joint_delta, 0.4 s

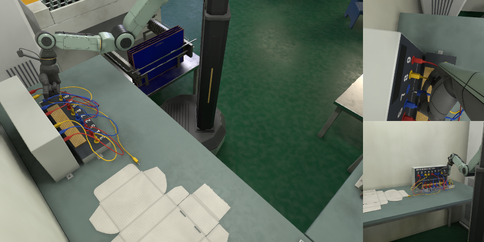R joints -29 41 71 21 -95 107, 650 459 911, -13 87 -47, 28 -42 -86, 0, tips 22 43 129, 24 69 132, 8 54 76, -13 52 67. Torso joints 595. Base. Camera 28 1259 1761, 1 -63 -78, -100 -2 0

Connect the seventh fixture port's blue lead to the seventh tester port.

R500505490500505498500t505529481i507470477m500500500r500500500 B500500500
